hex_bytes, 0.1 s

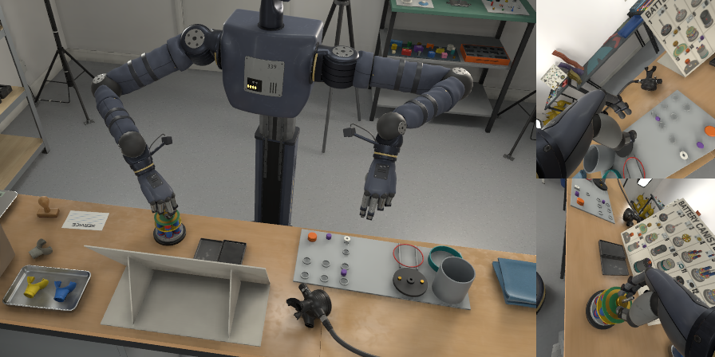R -272 1009 994, -1 100 1, 70 1 -72, 17, tips 15 29 124, 25 61 126, 6 61 125, -10 40 63, -21 39 57. L 289 878 890, 0 100 0, 27 0 96, 31, tips 15 -24 125, 24 -70 126, 6 -70 125, -10 -40 66, -21 -39 59. Base. Camera 1112, 2 66 75, 100 -3 0

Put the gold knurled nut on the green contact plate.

80B7F4804809816A08FA38008008008008008008008008008008007EF80080D7F0800800800800800800AEF800800800800800800800800800800800800800800800800800800
